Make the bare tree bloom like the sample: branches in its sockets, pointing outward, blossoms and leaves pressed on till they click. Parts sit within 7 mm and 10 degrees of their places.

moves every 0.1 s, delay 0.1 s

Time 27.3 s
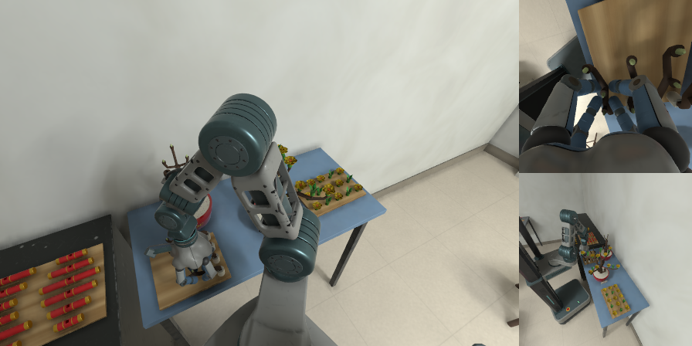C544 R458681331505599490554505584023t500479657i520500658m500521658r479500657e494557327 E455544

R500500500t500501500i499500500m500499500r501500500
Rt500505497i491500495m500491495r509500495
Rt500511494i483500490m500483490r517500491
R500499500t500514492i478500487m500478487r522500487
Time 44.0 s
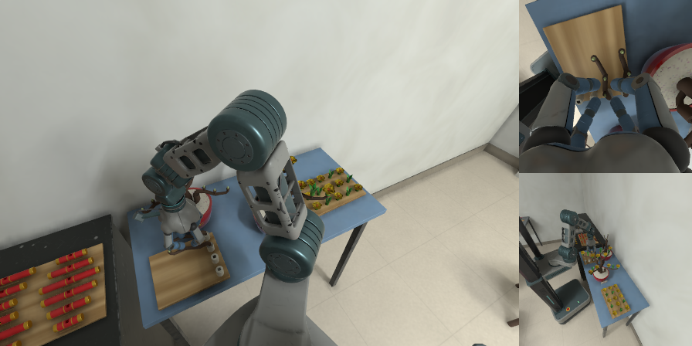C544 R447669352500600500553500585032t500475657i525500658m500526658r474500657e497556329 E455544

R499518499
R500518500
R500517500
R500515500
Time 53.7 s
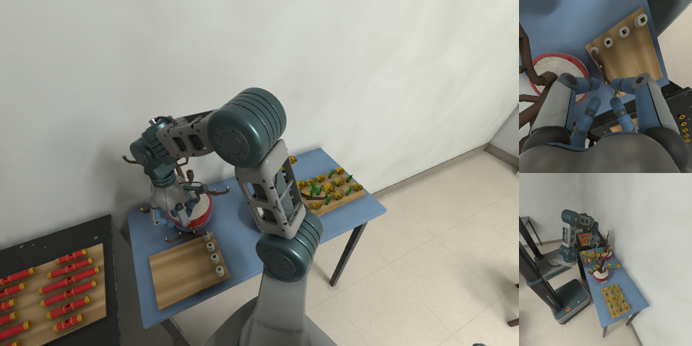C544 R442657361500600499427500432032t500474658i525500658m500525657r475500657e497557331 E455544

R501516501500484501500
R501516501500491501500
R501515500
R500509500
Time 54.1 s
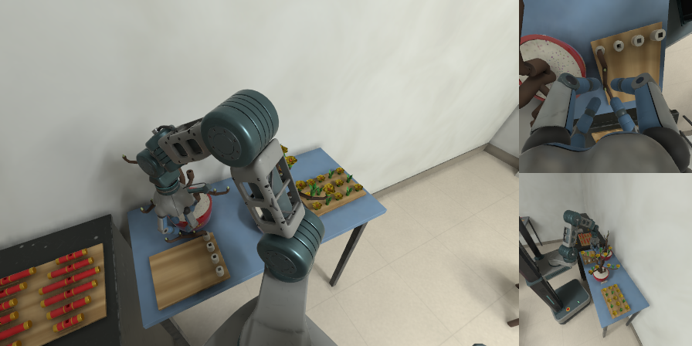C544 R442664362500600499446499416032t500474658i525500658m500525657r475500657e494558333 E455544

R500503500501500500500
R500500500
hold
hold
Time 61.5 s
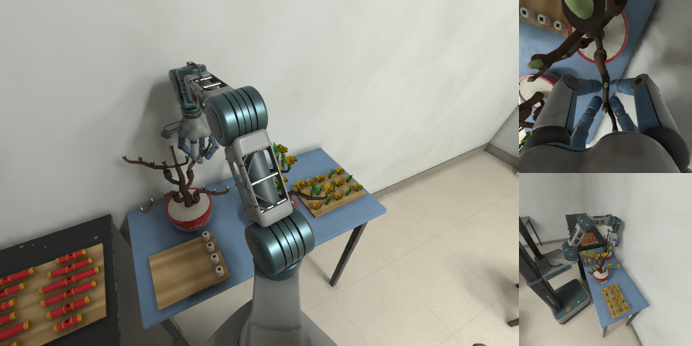C544 R452640414500600500500500600026t500477657i524500657m500523656r478500657e491565354 E455544

R500498500r499500500
R500489500
R500478500501500500500t500501500
R502470500505500503500
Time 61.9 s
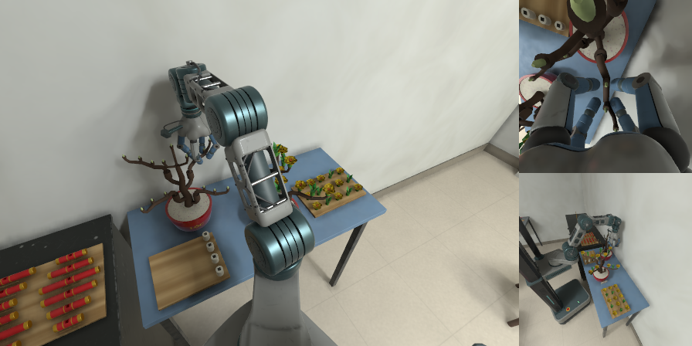C544 R452638414500600500500500600033t500474657i526500657m500526657r475500657e491565353 E455544

R507467501509500506500
R518469505512498507500
R527474509513494506500t500499500
R537479514512492504500
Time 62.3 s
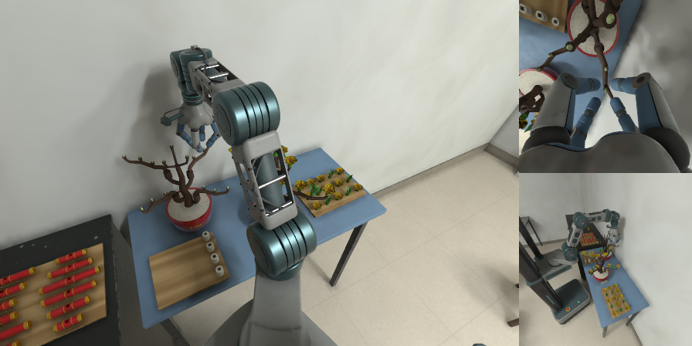C544 R455625416493599512499488599032t500475657i526500657m500526657r475500657e497560346 E455544

R545481517510491501500
R550485518509490499500
R550490517508490497500i501500500m500501500r499500500
R551495515506489496500
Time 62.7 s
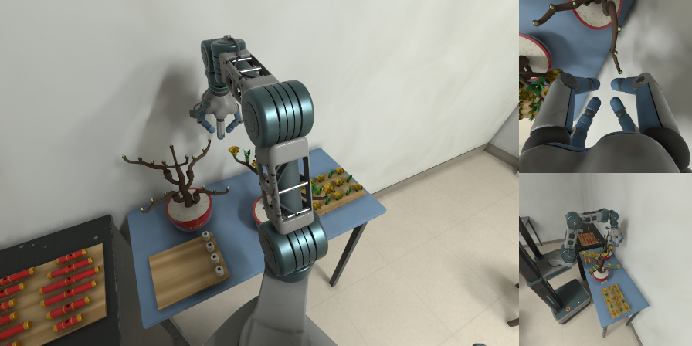C544 R473617422488596526487473595033t500474657i526500657m500526657r475500657e510556339 E455544

R552500515505489494500e524500499
R553505514503489493500
R552508513502489493500t500499500
R551511512501488492500
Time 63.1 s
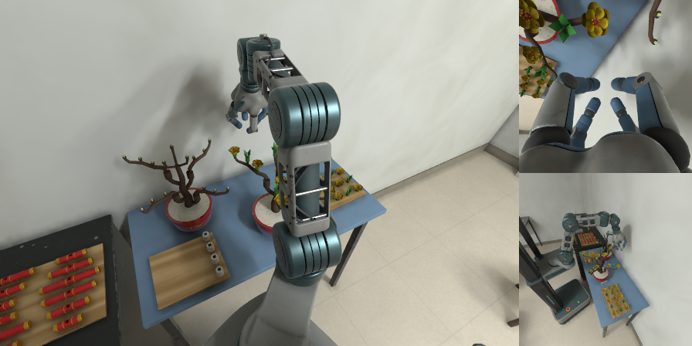C544 R495617429491595531469468589033t500474657i527500657m500527657r474500657e520556339 E455544

R551514511500488492500
R550516510498488492500
R550519510498487492500t500499500i501500500m500501500r499500500
R548522510497487493500
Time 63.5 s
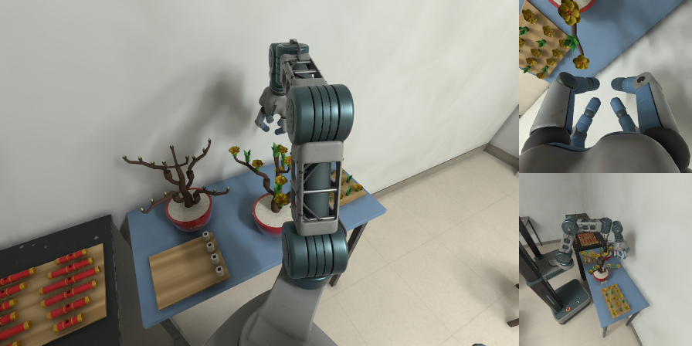C544 R517623433496596529451472582034t500473657i527500657m500527657r474500657e526558342 E455544

R548524509497487493500
R547526509497487494500
R545528508497487494500i501500500m500501500r499500500
R544530508496488494500
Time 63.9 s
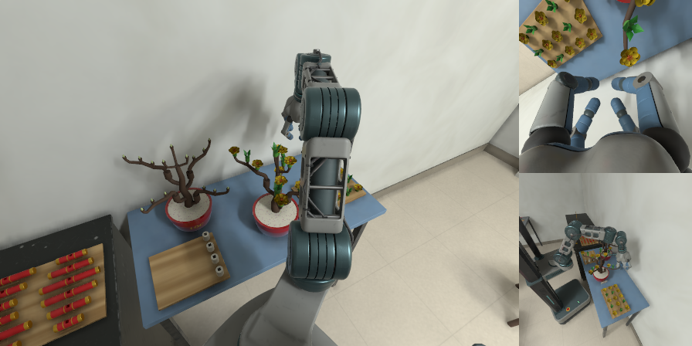C544 R538633437500597524433482572036t500472657i527500657m500527657r473500657e533563349 E455544

R543531508495488495500
R542532508495487496500
R542534508496487497500t500499500r499500500
R541535507497488497500
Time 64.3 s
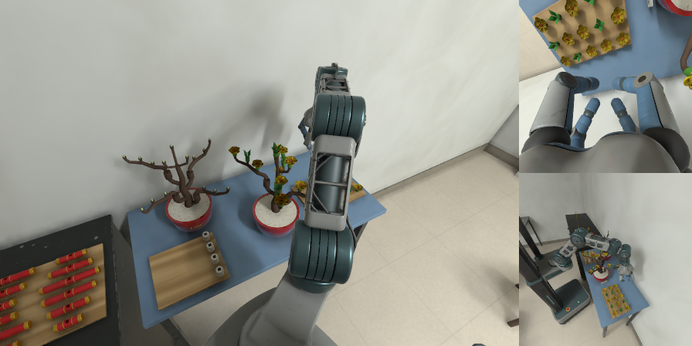C544 R556646440502598517420491559037t500472657i528500657m500528657r472500657e541571358 E455544

R541536507498489496500
R540536507500489497500
R539536507501490497500i501500500m500501500
R538536508502490497500
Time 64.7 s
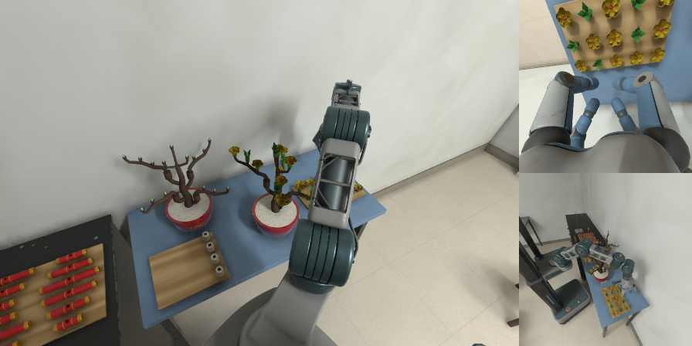C544 R574661443503599514410497544038t500471657i528500657m500528657r471500657e550583366 E455544

R535536509504491497500
R528533510503494498500
R520527509502496499500
R509516507501498499500
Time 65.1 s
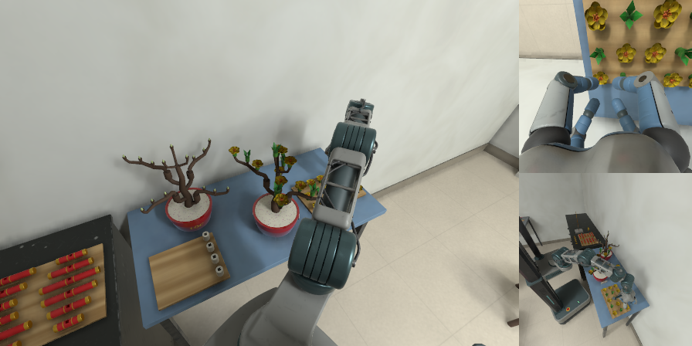C544 R588676446505598517406499533039t500471657i529500657m500529657r471500657e558597370 E455544

hold
hold
hold
R499506502
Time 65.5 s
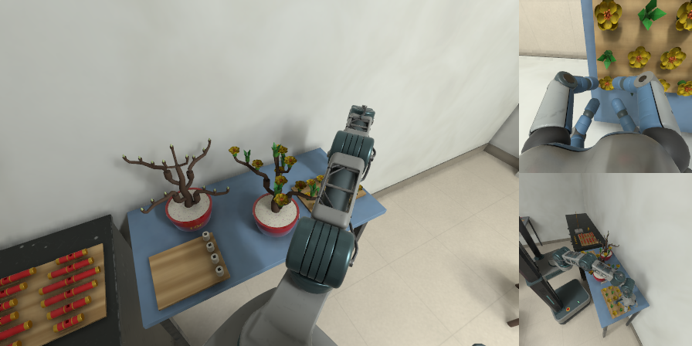C544 R591680448505598518405499531039t500471657i529500657m500529657r471500657e559602371 E455544

R499512502
R499516502
R500515501
R500514500
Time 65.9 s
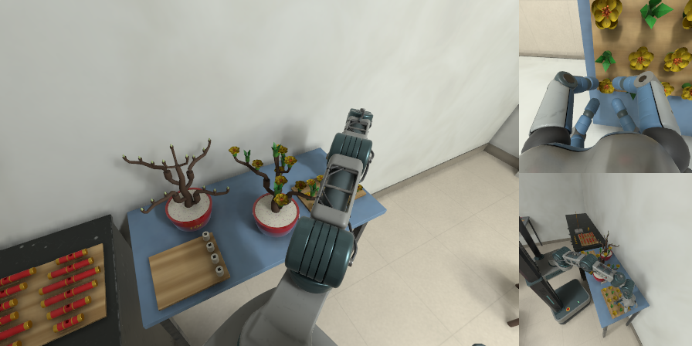C544 R591685448505598518405499531039t500471657i529500657m500529657r471500657e559605372 E455544

R500511500
R500507500
hold
hold
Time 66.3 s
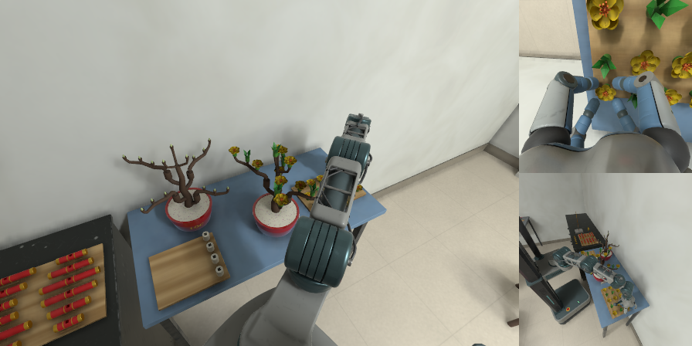C544 R591689448505598518405499531039t500471657i529500657m500529657r471500657e559608372 E455544

Rt500504500i495500500m500495500r504500500
hold
Rt500505500m500495500r504500500
Rt500505500i495500500m500495500r504500500
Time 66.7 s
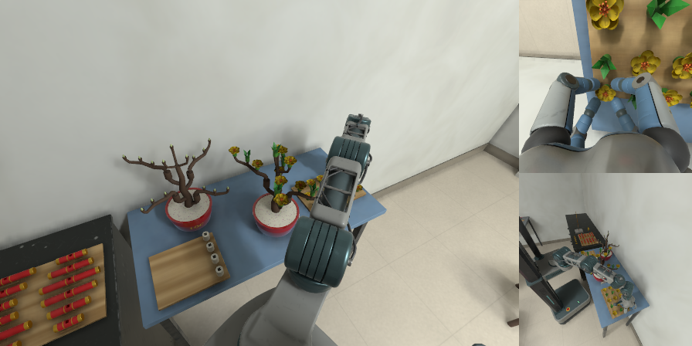C544 R591689448505598518405499531031t500475658i526500658m500525658r474500657e559608373 E455544

Rt500502499i497500499m500497499r503500499
Rt500504497i492500496m500492496r507500496
Rt500507496i488500494m500487494r512500494
hold
R500498500m500489495r510500496
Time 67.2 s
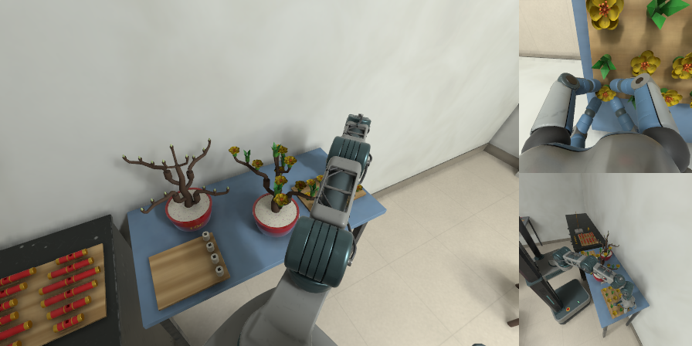C544 R591689448505598518405499531028t500477656i524500657m500523657r476500656e559608372 E455544

R500492500
R498485499e501490496
R493478494500499500500t500505498e500476492
R487471490500498500500e496464489
